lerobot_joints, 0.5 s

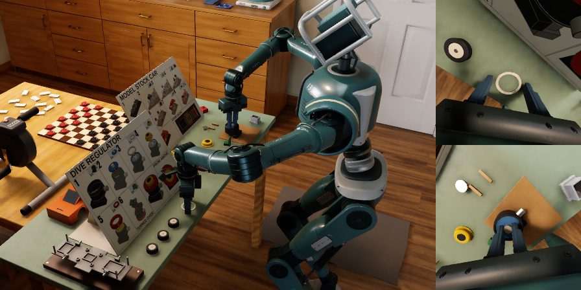R joints 95 44 -110 107 -91 73 -73, 440 -189 56, 1 0 -100, -71 -71 0, 15. L joints 92 55 -114 95 -91 68 -125, 468 305 13, -1 0 -100, 26 -97 0, 62. Torso joints 340. Base. Camera 32 1527 1090, 22 -81 -54, -96 -27 1
{"right_j1.pos": 95.5, "right_j2.pos": 44.3, "right_j3.pos": -110.2, "right_j4.pos": 106.5, "right_j5.pos": -91.3, "right_j6.pos": 73.0, "right_j7.pos": -73.2, "right_grip.pos": 13, "left_j1.pos": 91.9, "left_j2.pos": 54.6, "left_j3.pos": -113.6, "left_j4.pos": 95.2, "left_j5.pos": -90.6, "left_j6.pos": 68.2, "left_j7.pos": -124.7, "left_grip.pos": 56, "t1.pos": 340.4, "forward.pos": 0.0, "left.pos": 0.0, "turn_left.pos": 0.0}

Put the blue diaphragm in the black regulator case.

{"right_j1.pos": 95.4, "right_j2.pos": 44.3, "right_j3.pos": -110.3, "right_j4.pos": 106.5, "right_j5.pos": -91.4, "right_j6.pos": 72.9, "right_j7.pos": -73.2, "right_grip.pos": 27, "left_j1.pos": 92.0, "left_j2.pos": 54.6, "left_j3.pos": -113.5, "left_j4.pos": 95.2, "left_j5.pos": -90.5, "left_j6.pos": 68.3, "left_j7.pos": -124.8, "left_grip.pos": 56, "t1.pos": 340.5, "forward.pos": -0.2, "left.pos": 0.0, "turn_left.pos": 0.0}
